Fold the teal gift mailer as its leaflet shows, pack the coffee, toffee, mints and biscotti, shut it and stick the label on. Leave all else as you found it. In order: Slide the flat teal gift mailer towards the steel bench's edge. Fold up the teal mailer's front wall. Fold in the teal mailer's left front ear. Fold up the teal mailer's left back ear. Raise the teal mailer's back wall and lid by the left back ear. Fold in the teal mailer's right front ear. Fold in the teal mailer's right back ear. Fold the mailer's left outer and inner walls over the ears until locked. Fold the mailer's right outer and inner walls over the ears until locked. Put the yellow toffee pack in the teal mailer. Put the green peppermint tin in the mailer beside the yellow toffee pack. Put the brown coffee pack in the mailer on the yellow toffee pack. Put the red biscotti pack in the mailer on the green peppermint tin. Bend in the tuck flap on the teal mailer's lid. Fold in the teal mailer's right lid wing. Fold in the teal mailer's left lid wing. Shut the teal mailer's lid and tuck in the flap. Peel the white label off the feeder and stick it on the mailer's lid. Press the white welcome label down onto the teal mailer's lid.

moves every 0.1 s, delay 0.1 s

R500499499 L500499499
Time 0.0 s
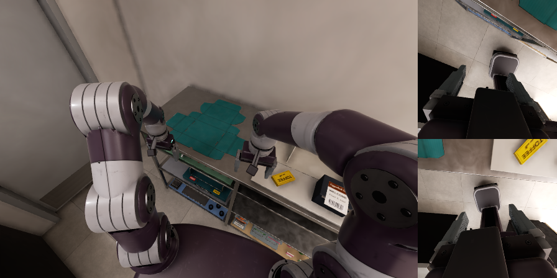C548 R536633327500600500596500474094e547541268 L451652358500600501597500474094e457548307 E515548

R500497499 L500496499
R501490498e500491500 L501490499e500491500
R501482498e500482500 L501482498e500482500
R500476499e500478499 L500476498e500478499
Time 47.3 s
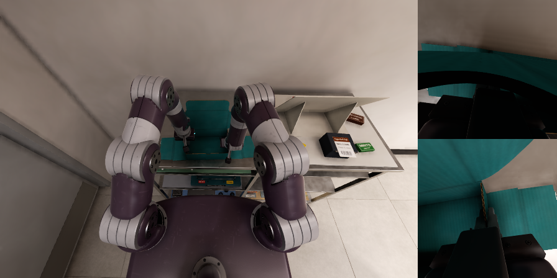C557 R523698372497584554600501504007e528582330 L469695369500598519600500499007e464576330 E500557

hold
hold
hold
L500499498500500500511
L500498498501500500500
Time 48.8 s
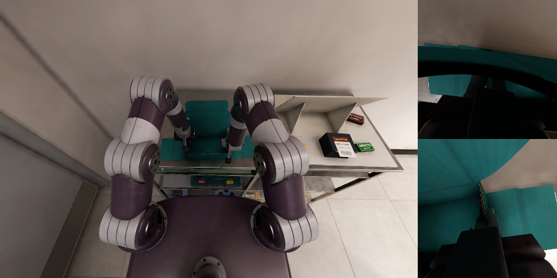C557 R524698372498584554600500503006e527582330 L469694369500598520600500499029e464575329 E500557

L500474495504500498500
L500471495510500496500
L497472495514500495500
L494475493515499497500
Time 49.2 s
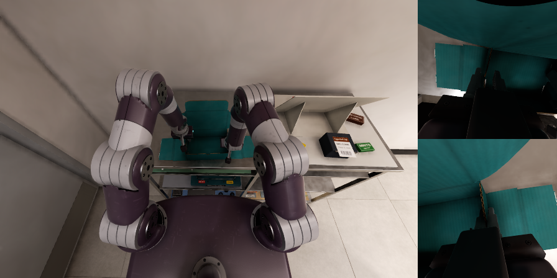C557 R523699372498584554600500503006e527582330 L469683367504595530600496499029e462567323 E500557

L490480489513499498500
L489486487512499498500
Re499505503 L489491489511499499482e491508460
Re498505502 L484494493507499500500e492498483
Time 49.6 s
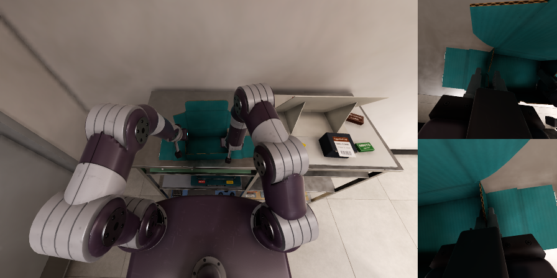C557 R524698373498584554600500504006e528582331 L465675364507587549600492499024e456568298 E500557

Re498505500 L480497496501500501500e492489506
L480498498498501500500
L480499498
R500505499500500500500 L478499498499501499490
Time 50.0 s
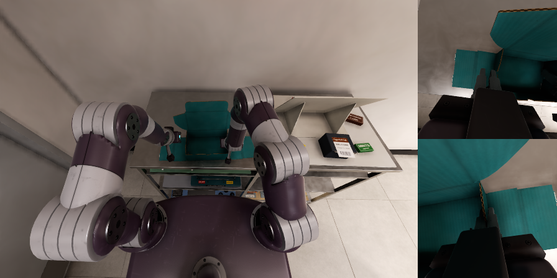C557 R523700372498584555600500503006e527583330 L457674362508586551600492498011e452565297 E500557

R500504498500500503500 L469499498498502498500
R500502498500500507500 L459501500497503498500
R501501497500500509500 L455505502497503497500
R502500497500500509500 L455509503497502496500
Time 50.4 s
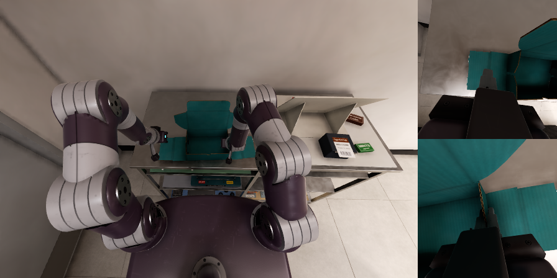C557 R524699372492583555600507503006e529583330 L442674361512587548599489495000e443561305 E500557

R502499496500500508500 L461517502497502495500
R502498496500500508500 L470526502496503495500
R501498497500500506500 L483537502495503495500
L495541501495502496500
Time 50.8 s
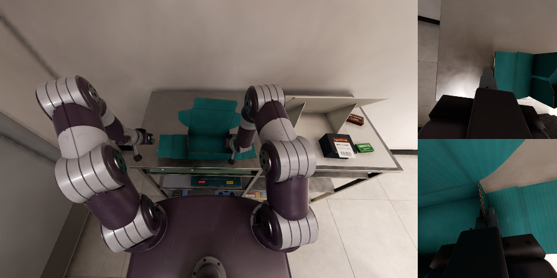C557 R524699371483582554598518503006e535583330 L426684362522588541598480492000e426567315 E500557

L500526500497501498500
hold
L502499499
hold
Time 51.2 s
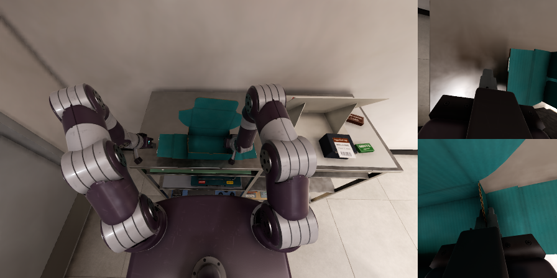C557 R524699371483582554598519503006e536583330 L426694362525589537597476491000e421577321 E500557

hold
hold
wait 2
L501498499
hold
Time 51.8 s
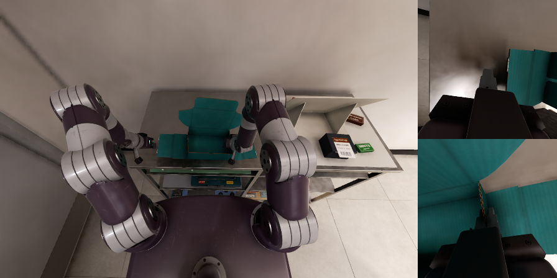C557 R524699371483582554598519503006e536583330 L426694363525589537597476491000e421577321 E500557

L501499499
hold
L503500499499500498500
L507501500498502495500
L509502500496503492500
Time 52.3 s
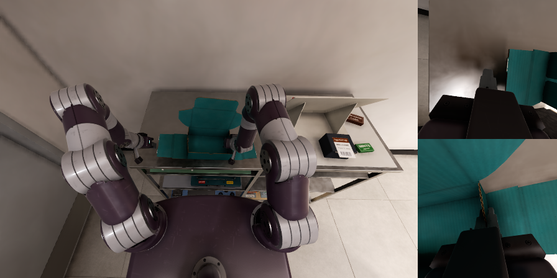C557 R524699371483582554598519503006e536583330 L426694363526589537596475492000e421577321 E500557

L509503500496503491500
L511502500495503490500
L515501500494504487500
L518501500493505484500
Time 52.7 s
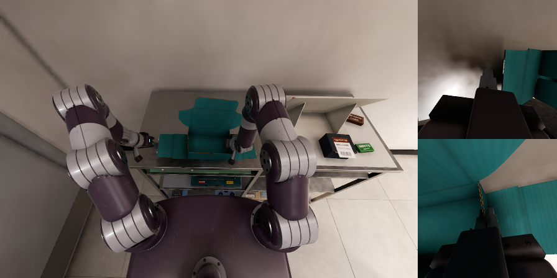C557 R524699371483582554598519503006e536583330 L431695363540587529592462489000e418580324 E500557

L518501499493504483500
R500499499501500499500 L520500499493503485500
R500499499501500497500 L522498499493502489500
R500500499500500495500 L523493499495501494510
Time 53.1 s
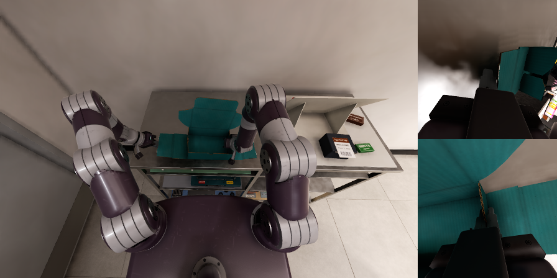C557 R524699371483582554598518503006e536583330 L438696363561578516579440489000e416588328 E500557

R500500499500500491500 L523486500500500499509
R500501499501500490500 L522481501505500502520
R499505499501500492500 L518479501508500503500
R500506499500500494500 L515479501509499504527
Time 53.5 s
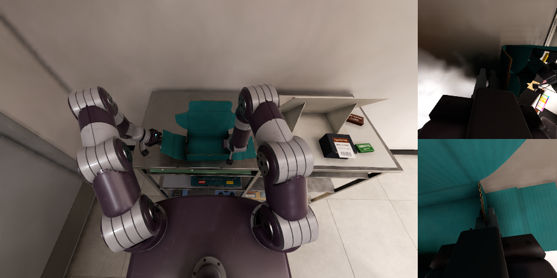C557 R524699370493583555600506504006e530583329 L448691364564576515577437490025e422584329 E500557

L514478503511499505500
L516478504511499504506
L520480504511499503500e518483487
L523486502509499502504
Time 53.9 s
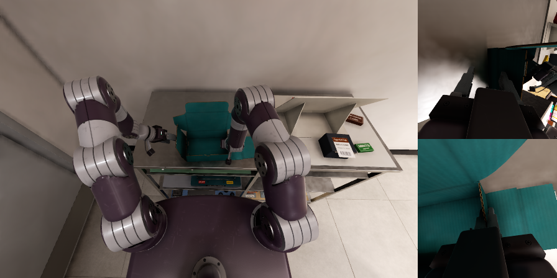C557 R524700371497584555600501504006e528583330 L454682365558576528581445482058e429573326 E500557

L525492500
L527501498501502497513
L531512494500504492500
L529516493500503493500
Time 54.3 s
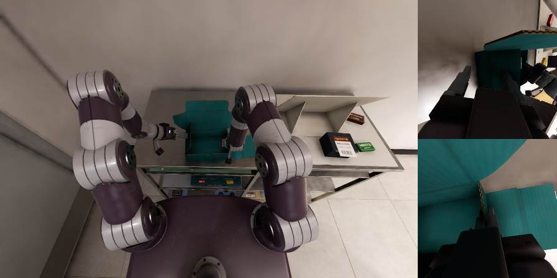C557 R523698371496584555600502504006e528581329 L465677366558574535582447477074e436569324 E500557

L523512495500501499500
L515509499500498506490
L506509502500495512500
L500508503500493515490
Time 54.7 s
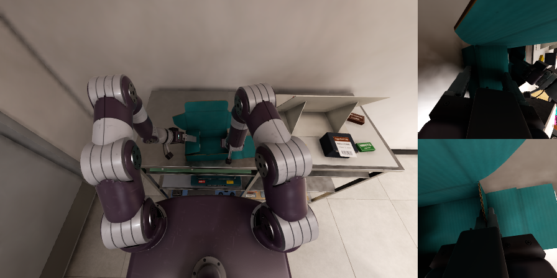C557 R524698371497584555600501504006e528581329 L475682364559573534581446476065e442573327 E500557

L498507503501492517500
L499506502501493517493
L499506501501492517500
L499507502502492516495
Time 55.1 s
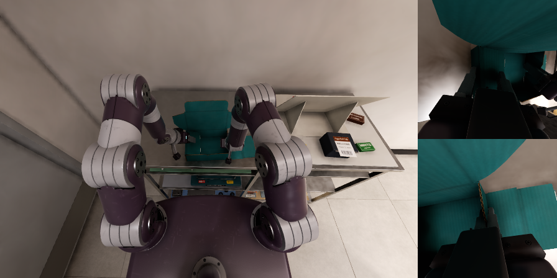C557 R524698371497584555600501504006e528581329 L474686366536584541593467486048e452570324 E500557

L499507501502493516500
L500509501502493515495
L500513501503493513500
L501517502503495510500
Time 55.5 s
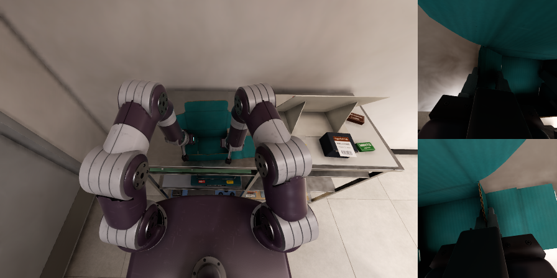C557 R524698371497584555600501504006e528581329 L473688367510588547600491497040e463572319 E500557

L501521506503498505500
L500517507503500501488
L497508504
L496502503500500501486
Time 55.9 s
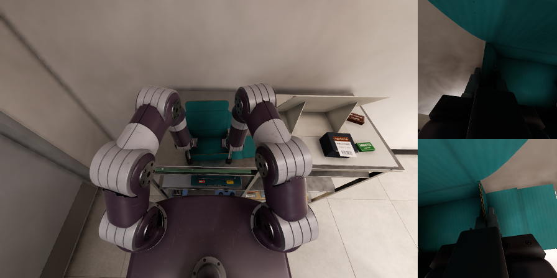C557 R524698371497584555600501504007e528581329 L473695368499586552600500502032e468578322 E500557

L492500502499500504500
L491500502500500507490
L492500501500500509490
L493500501500500507490
